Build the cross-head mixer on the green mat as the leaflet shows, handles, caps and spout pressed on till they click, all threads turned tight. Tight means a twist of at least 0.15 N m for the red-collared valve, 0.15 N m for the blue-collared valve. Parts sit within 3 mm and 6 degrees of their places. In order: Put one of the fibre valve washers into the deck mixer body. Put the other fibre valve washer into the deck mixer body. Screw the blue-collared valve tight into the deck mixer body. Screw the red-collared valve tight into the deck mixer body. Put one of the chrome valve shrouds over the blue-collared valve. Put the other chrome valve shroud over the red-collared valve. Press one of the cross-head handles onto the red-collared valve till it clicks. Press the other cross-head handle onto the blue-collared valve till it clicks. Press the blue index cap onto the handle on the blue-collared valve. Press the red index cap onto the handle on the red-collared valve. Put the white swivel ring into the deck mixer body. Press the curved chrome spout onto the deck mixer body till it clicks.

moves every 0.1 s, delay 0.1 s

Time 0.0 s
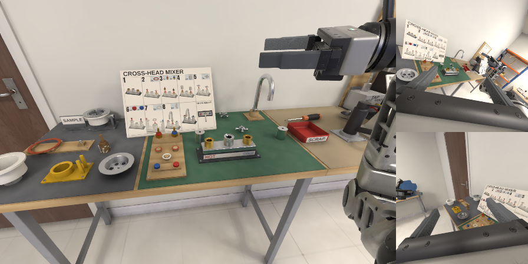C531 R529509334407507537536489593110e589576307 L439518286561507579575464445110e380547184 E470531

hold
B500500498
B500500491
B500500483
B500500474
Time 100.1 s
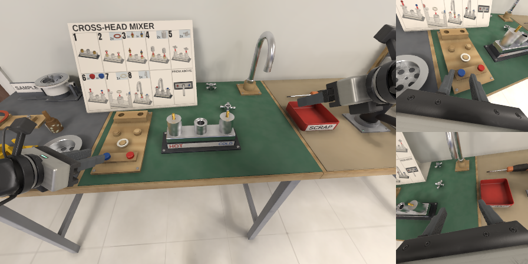C544 R573561342480569570596500527075e621562255 L435589321533559573591500459036e370532231 E499544

Re516469489
Re513470490
hold
hold
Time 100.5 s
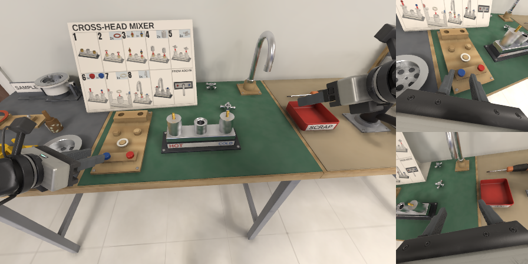C544 R573561342480569570596500527075e625552252 L435589321533559573591500459036e370532231 E499544

hold
hold
B501500503
B502500513
B504500527
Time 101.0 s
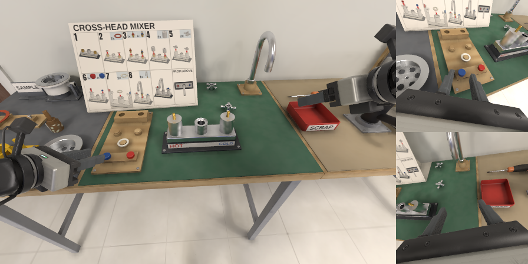C544 R573561342480568570596500527075e626551251 L435589321533559573591500459036e370532232 E499544

R499500501 L499500500 B507500541
B509500553
R499500501 L499501500 B511501562
B512501568
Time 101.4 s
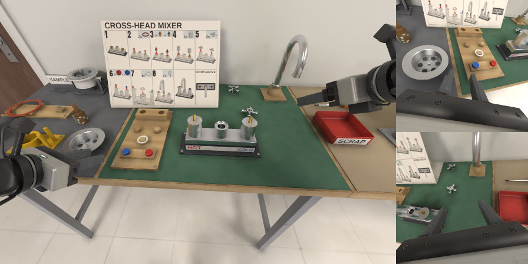C544 R573561342480568570596500527075e625552252 L434589321533559573591501459036e370531231 E499544

B512501571
L500500500 B512501572
B512501569
B511500564
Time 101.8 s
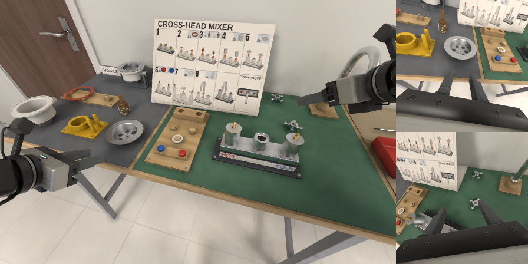C544 R573561342480568570596500527075e626552248 L434589321533559573591500459036e370531234 E499544

B509500556
B507501545
B505501532
B503500519
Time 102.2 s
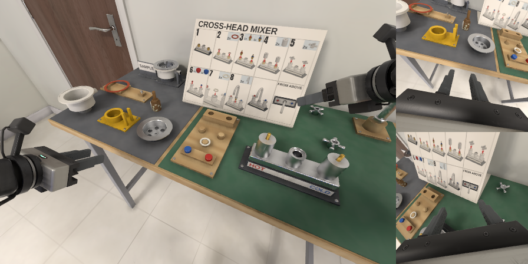C544 R573561342480569570596500527075e626552252 L435589321533559573591500459036e370531231 E499544

R501500499 L501499500
R502500499 L502499500
hold
hold
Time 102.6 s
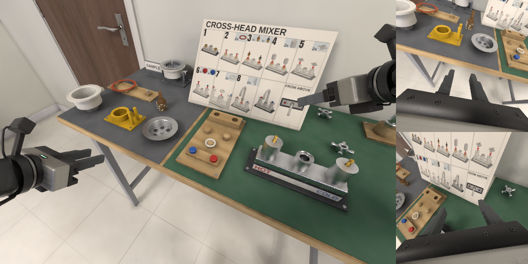C544 R573561342480569570596500527075e626551252 L435589321533559573591500459036e370531231 E499544

hold
R508499505498500500500
R517498512496500499500
R526505519495501498500
R533513523494501498500
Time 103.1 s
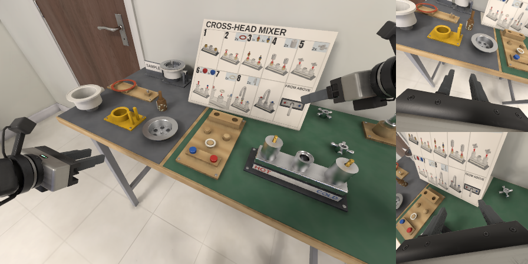C544 R578561345481571567596500527075e625552254 L435589321533559573591500459036e370531231 E499544

R536517524493501498500
R537517524494501498500
R536519524494501498500
R536520524493501498500
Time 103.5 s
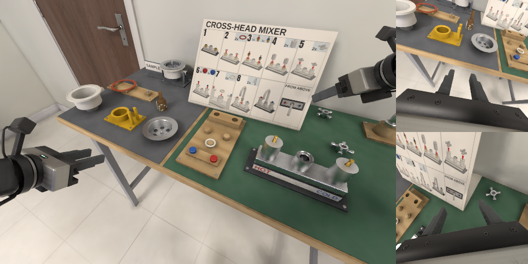C544 R592567355483578561597500526075e623554259 L435589321533559573591500459036e370531231 E499544

R535523523493501498500
R533526521494501498500
R531530520494501498500
R527533519494501497500
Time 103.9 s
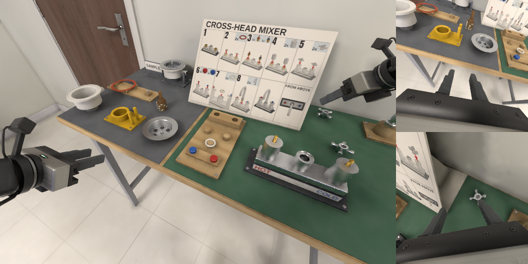C544 R607577365486584553597501525075e618556268 L435589321533559573591500459036e370531231 E499544

R519532516494501497500
R512526512496501498500
R505515506498501499500
hold
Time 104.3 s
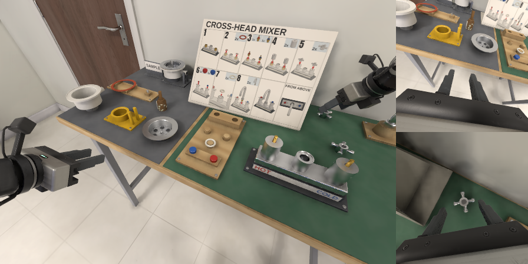C544 R617592372488589545597501524075e611557277 L435589321533559573591500459036e370531231 E499544

hold
hold
R500506505
R499512508
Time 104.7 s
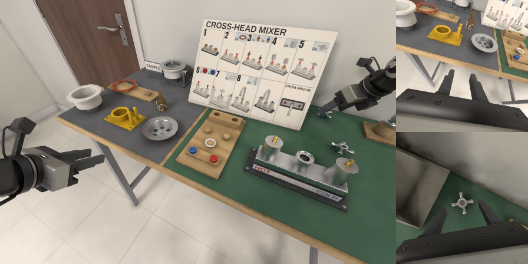C544 R617592372489589545597500524075e611557277 L435589321533559573591500459036e370531231 E499544

R498515508
R499513507
R499509504
R500504502
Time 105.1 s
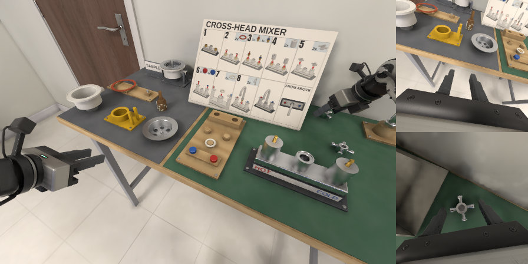C544 R616598375489589545597500524075e608558281 L435589321533559573591500459036e370531231 E499544

R500502500
hold
hold
R500500500500501500476
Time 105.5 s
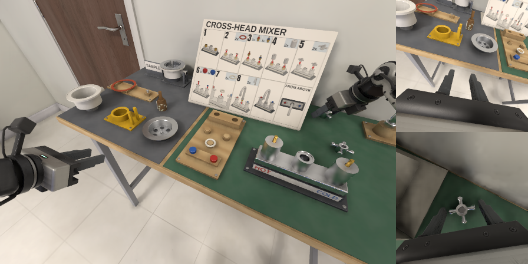C544 R616599376489589545597500523075e608558281 L435589321533559573591500459036e370531231 E499544

hold
hold
hold
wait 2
R500494500500500500490
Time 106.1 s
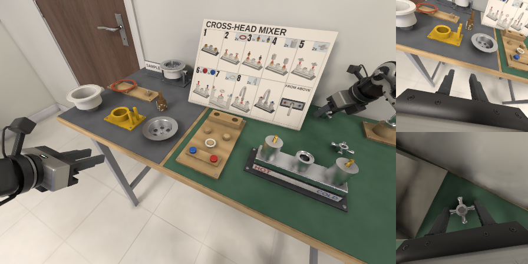C544 R616599376489589545597500523057e608558281 L435589321533559573591500459036e370531231 E499544

R499487499500499500500
R492476492500494500500
R483468483500489500500
R474468474500487500500
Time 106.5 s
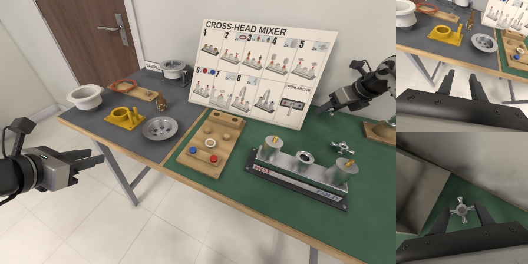C544 R613591373487589544596500528057e611556278 L435589321533559573591500459036e370531231 E499544

R467472468500486500500
R464476465500485500500e514501479
R463480463499484501500
R463484461499484501500
